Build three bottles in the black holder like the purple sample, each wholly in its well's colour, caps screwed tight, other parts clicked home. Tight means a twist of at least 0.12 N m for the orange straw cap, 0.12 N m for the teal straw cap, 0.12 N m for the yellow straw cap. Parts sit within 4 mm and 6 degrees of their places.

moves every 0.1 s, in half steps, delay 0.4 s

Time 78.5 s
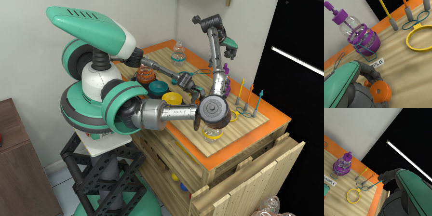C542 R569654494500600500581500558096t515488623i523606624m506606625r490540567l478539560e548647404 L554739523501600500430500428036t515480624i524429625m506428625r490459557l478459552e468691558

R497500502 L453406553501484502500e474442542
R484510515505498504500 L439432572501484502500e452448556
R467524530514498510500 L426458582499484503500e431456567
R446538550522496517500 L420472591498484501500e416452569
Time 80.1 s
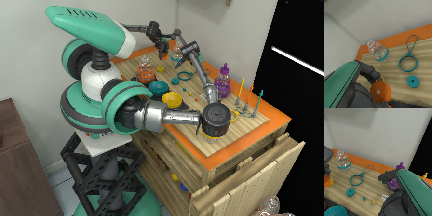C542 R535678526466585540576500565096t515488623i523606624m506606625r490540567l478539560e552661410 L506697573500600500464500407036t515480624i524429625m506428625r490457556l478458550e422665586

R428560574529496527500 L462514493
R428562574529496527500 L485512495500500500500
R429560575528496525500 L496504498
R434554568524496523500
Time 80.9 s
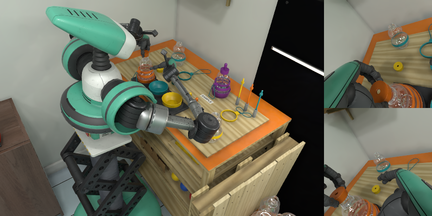C542 R501702558436543563570500571096t515488623i523606624m506606625r490540567l478539560e548692431 L481695578500600500475500403036t515480624i524429625m506428625r490457556l478458550e397665584

R496504505e494506506
Re500502500
hold
hold
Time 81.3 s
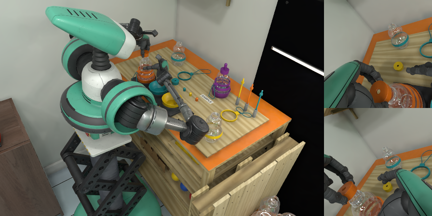C542 R493708567433535565570500572096t515488623i523606624m506606625r490540567l478539560e540704440 L481695578500600500475500403036t515480624i524429625m506428625r490457556l478458550e397665584

R493504507t500505501i500492501m500495500
R485510514
R477514519t500504501i500493500m500495500
R473516521t500506500i501495500m500495500
R473516524t500506500i501495500m500495500
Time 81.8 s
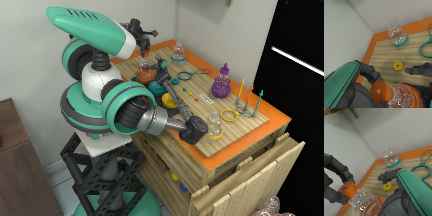C542 R493708567433535565570500572096t515488623i523606624m506606625r490540567l478539560e540705440 L481696578500600500475500403036t515480624i524429625m506428625r490457556l478458550e397665584

R474514523t500505500i500494500m500495500e478512525
R479510520t500505500i500494500m500495500e484508520 Lt505465488i497519494m499516495
R485506514t500506500i500494500m500495500e488506515
Ri500494500m500495500e494504506
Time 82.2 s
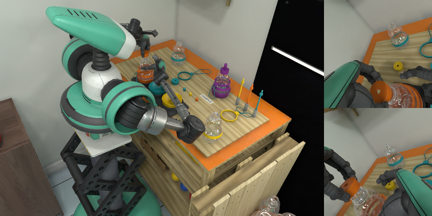C542 R489711570433535565570500572088t515494624i523595625m506600625r490540567l478539560e537708444 L481696578500600500475500403036t515480624i524429625m506428625r490457556l478458550e397665584

R498500501t500505500i500494500m501495500
Rt500505500i499500500m501495500
Rt500501500i500501500m500495500
Rt500502500i500498500m500499500
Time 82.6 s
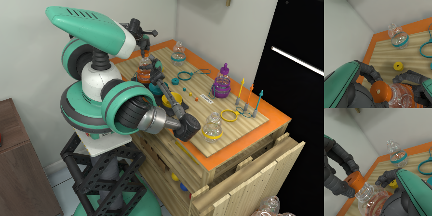C542 R485713575433535565570500572073t515502624i524588625m506593625r490540567l478539560e533710449 L481696578500600500475500403036t515480624i524428625m506428625r490457556l478458550e397665584

Rt500515500i499490500m500494499r500500498l501500499
R500500500501500502500t501529497i499485499m500487498r500500497l501500497
Rt502538493i498481498m499482497r500500497
Rr500500497l501500497
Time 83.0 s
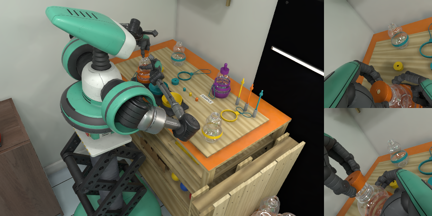C542 R484713575433535565570500572067t515505624i524586625m507589625r490540567l478539560e533710449 L481696578500600500475500403036t516480624i523428625m505428625r490457556l478458550e397665584

Rt502537492i498479497m500481496r500500497
Ri499479497r500500497l500500498
Rr500500497l500500498 Lt502465488
hold
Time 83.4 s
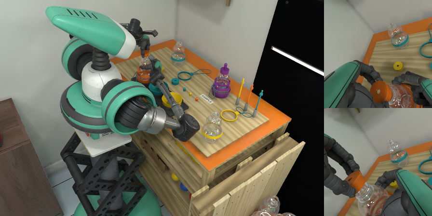C542 R484713575433534566570500572061t516509624i524584625m506586625r490540563l479539557e532710449 L481696578500600500475500403036t516480624i523428625m505428625r490457556l478458550e397665584

Rt501535492r500501497l500501498 L501502497
L504508495
L505516492
Rr499501499l500501499 L504522495
L502524499
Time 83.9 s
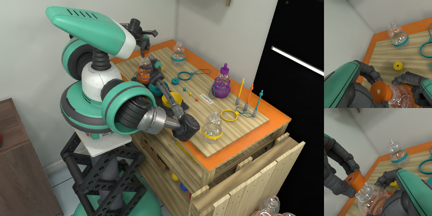C542 R484713575433534566570500572058t516511624i524583625m507585625r491540559l479539554e532710449 L481696578500600500475500403036t515480624i523429625m505428625r490457556l478458550e397665584

L500522500
Rr500501499l500501499 L500516500
L500508500
hold
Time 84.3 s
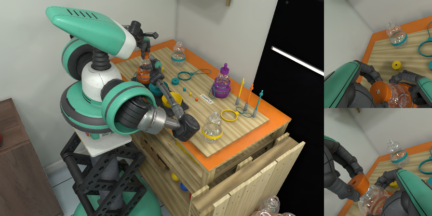C542 R484713575433534566570500572058t515511624i524583625m507585625r490541557l479541552e532710449 L482698577500600500475500403036t514480624i523429625m505428625r490457556l478458550e398666585

hold
L499502498498514501500
L499502498498534501500
L499502498498566501500
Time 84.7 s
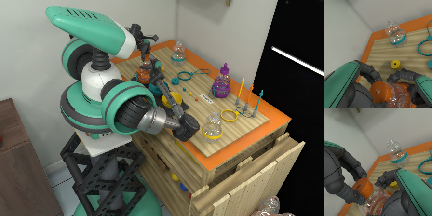C542 R484713575433534566570500572058t515511624i524583625m506585625r490542556l478542551e533710449 L482701577500600500475500403036t514480624i523429625m505428625r490457556l478458550e397667584

L499502498500592500500
L498502497500606500500
L498502497500610500500
L499502498499610498500
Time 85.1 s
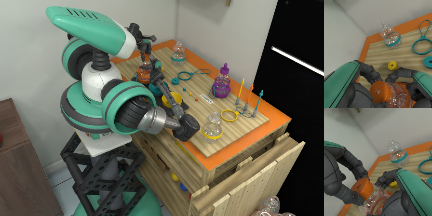C542 R485713575433534566570500572058t515511624i524583625m506585625r490542556l478542551e533710449 L482701577500600500460500408036t514480624i523429625m505428625r490457556l478458550e394666583

L500502500499610498500
L500502500499610498500
L500502500499610498500
L500502500497610499500
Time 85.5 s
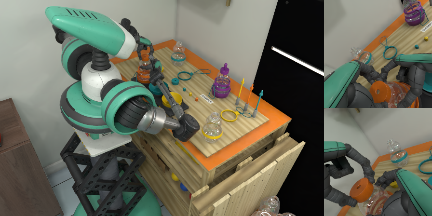C542 R484713575433534566570500572058t515511624i524583625m506585625r490542556l478542551e533710449 L482701577499600501410499457036t514480624i523429625m505428625r490457556l478458550e378664576

L500502500498610501500
L501502497500610500500e578510538
L501502497500612500500
L499500498500612500500
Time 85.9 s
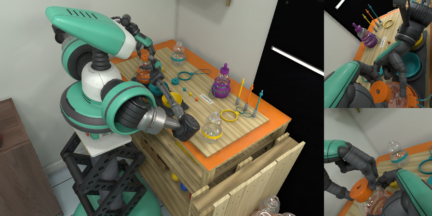C542 R484713575433534566570500572058t515511624i524583625m506585625r490542556l478542551e533710449 L482702577500600501405500531036t514480624i523429625m505428625r490457556l478458550e377664576

L499502498498604501500e591506525
L502500499498568501500
L502500499498530501500
hold
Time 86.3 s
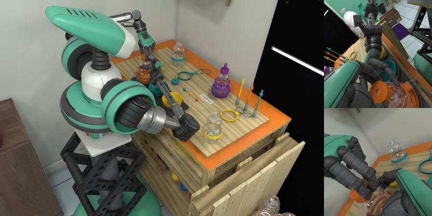C542 R484713575433534566570500571058t515510624i524582625m506585625r490542556l478542551e532710449 L481702577500600501452499588036t514480624i523429625m505428625r490457556l478458550e391666583

hold
hold
hold
Lt502481496i499510498m501508498
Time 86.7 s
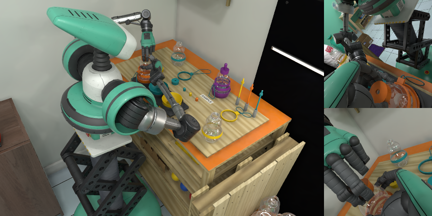C542 R485713575433534566570500572058t515510624i524582625m506585625r490542556l478542551e533711449 L482702577500600500490500600036t514480624i523429625m505428625r490457556l478458550e404667586

Lt501500500i500501500m500501500
Rt503535492m500483497r500501499 L499498498t500501500i500499500m500499500
Lt500501500i500498500m499498500
Li500497500m500497500
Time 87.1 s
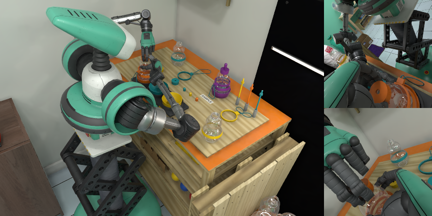C542 R484713575433534566570500572058t515510624i524582625m506585625r490542556l478542551e533711449 L481702577500600500490500600036t514480624i523429625m505428625r490457556l478458550e404667586

L500500500500498500500t500501500i500497500m500497500
L500498500500484500500t500505500i500494500m500495500r500501504l500502503
L500498500500466500500i500496500m501496500l500501503
L500498500500434500500t501502500i500497500r500503504l501502506
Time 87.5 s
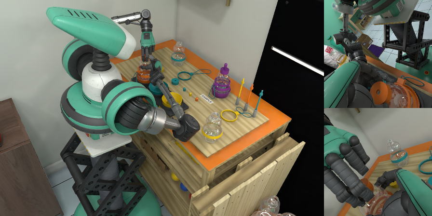C542 R484713575433534566570500572058t515510624i524582625m507585625r490543556l478542551e533711449 L481701577500600500490500600042t514484624i524427625m505426625r490457556l478458550e404667586

L500500500500408500500t501499500r500501505l501501503
L499500498500394500500r500501505
L499498498501392497500r500500504l500500502
L502498499501392497500t500499500
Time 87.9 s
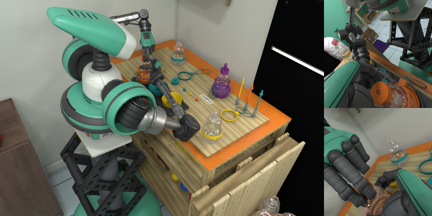C542 R484713575433534566570500572058t516510624i524582625m507585625r490543556l478542551e533711449 L482701577500600500479500598050t514487625i524422625m505422626r490458559l478459553e401667585

L502498499500392500500
L502500499500392500500r500500501l500500502
L502500499500392500500
L500500500499392498500
